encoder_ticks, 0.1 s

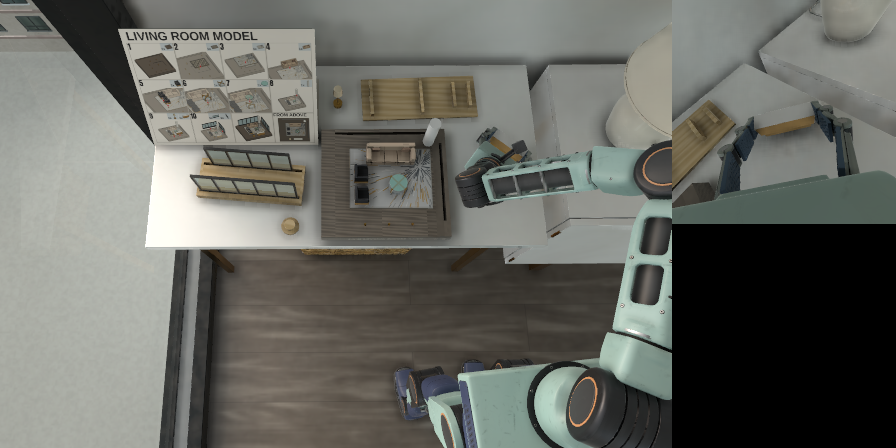R joints 29 80 44 105 43 -80 142, 613 -92 43, 55 -57 -61, -71 -70 0, 89. Torso joints 459. Base. Camera 147 384 1172, 27 -3 -96, -11 -99 0
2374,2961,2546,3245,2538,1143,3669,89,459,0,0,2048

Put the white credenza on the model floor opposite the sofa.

2382,2915,2574,3306,2558,1125,3663,79,459,0,0,2048
